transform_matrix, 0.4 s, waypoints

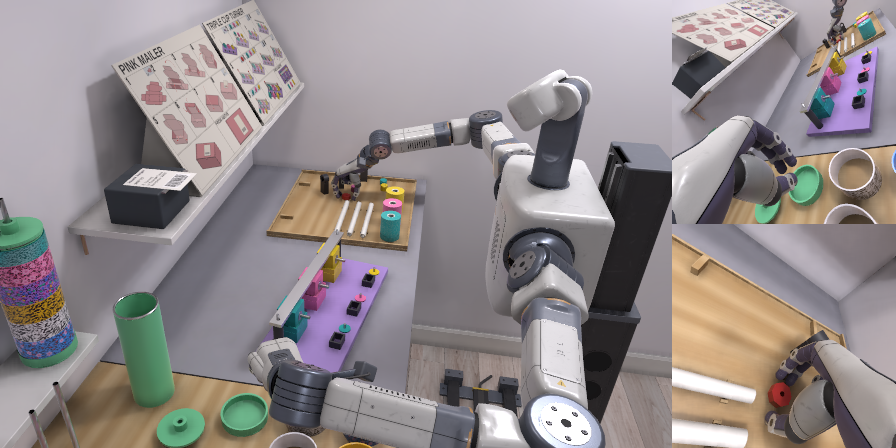R 547 -559 25, 0 0 -100, 96 -27 0, 40, tips 15 19 124, 24 74 126, 6 74 125, -10 40 66, -22 39 60. L 489 424 172, 17 -29 -94, -47 81 -34, 5, tips 15 -37 124, 24 -57 125, 6 -56 126, -10 -40 66, -22 -39 60. Base. Camera 290 1060 861, 15 -85 -50, -98 -18 1
right matrix: 0.270 0.963 -0.002 0.547 0.963 -0.270 -0.001 -0.559 -0.001 -0.002 -1.000 0.025; gripper: 0.040; thumb: 0.015 0.019 0.124; index: 0.024 0.074 0.126; middle: 0.006 0.074 0.125; ring: -0.010 0.040 0.066; little: -0.022 0.039 0.060
left matrix: -0.866 -0.470 0.172 0.489 -0.500 0.815 -0.293 0.424 -0.002 -0.340 -0.940 0.172; gripper: 0.005; thumb: 0.015 -0.037 0.124; index: 0.024 -0.057 0.125; middle: 0.006 -0.056 0.126; ring: -0.010 -0.040 0.066; little: -0.022 -0.039 0.060
base: 0.000 0.000 0.000

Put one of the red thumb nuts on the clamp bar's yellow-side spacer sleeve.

right matrix: 0.270 0.963 -0.002 0.547 0.963 -0.270 -0.001 -0.559 -0.001 -0.002 -1.000 0.024; gripper: 0.025; thumb: 0.015 0.027 0.124; index: 0.024 0.064 0.126; middle: 0.006 0.067 0.125; little: -0.021 0.039 0.060
left middle: 0.006 -0.056 0.125; ring: -0.010 -0.041 0.066; little: -0.021 -0.039 0.060
